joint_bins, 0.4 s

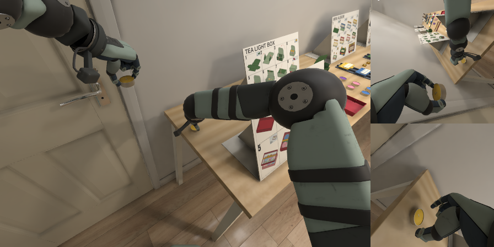R joints 127 -4 41 87 43 5 -26, 603 -38 43, 16 -31 -94, 93 36 4, 37, tips 13 5 105, 13 73 106, 5 37 62, -8 34 56. L joints 162 33 55 100 53 -28 -67, 496 152 315, 27 21 -94, -70 71 -4, 20, tips 13 -16 104, 13 -61 106, 5 -37 56, -8 -35 50. Torso joints 591. Base. Head 0 46. Camera 134 1 525, 69 0 -72, 0 -100 0

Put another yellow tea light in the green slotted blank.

119 126 124 128 124 136 130 107 128 128 128 127 127 128 127 129 128 128 128 128 128 128 128 129 128 128 128 16 128 128 128 128 128 128 128 128 128 128 128 128 128 128 128 128 128 128
